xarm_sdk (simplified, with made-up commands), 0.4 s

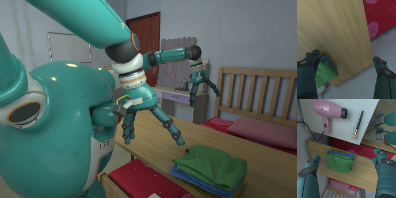R 330 -126 1073, 26 14 -96, -94 28 -21, 126, tips 0 -75 145, 12 74 147, -12 74 146. L 505 344 1075, 31 3 -95, 84 46 29, 126, tips 0 75 145, 12 -74 147, -12 -75 146. Base. Camera 408 -506 1273, -22 95 -24, 97 23 1
right.set_servo_cartesian([329.9, -125.7, 1073.4, -167.7, 12.0, -104.2])
right.set_gripper_position(850)
right.move_thumb(0.0, -74.9, 145.4)
right.move_index(11.5, 74.3, 146.8)
right.move_middle(-11.5, 73.6, 146.4)
left.set_servo_cartesian([504.8, 344.3, 1075.3, 163.0, 6.7, 116.8])
left.set_gripper_position(850)
left.move_thumb(0.0, 75.3, 145.0)
left.move_index(11.5, -74.1, 146.8)
left.move_middle(-11.5, -74.6, 146.3)
base.move(0.0, 0.0, 0.0)

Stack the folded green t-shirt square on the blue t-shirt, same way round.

right.set_servo_cartesian([318.5, -129.6, 1078.7, -168.1, 12.2, -103.9])
right.move_thumb(0.0, -74.7, 145.3)
right.move_index(11.5, 74.4, 146.3)
right.move_middle(-11.5, 73.7, 146.4)
left.set_servo_cartesian([482.7, 360.6, 1081.6, 162.9, 7.2, 118.7])
left.move_thumb(0.0, 75.2, 145.0)
left.move_index(11.5, -73.5, 146.1)
left.move_middle(-11.5, -74.5, 146.3)
base.move(-0.1, 0.0, 0.0)
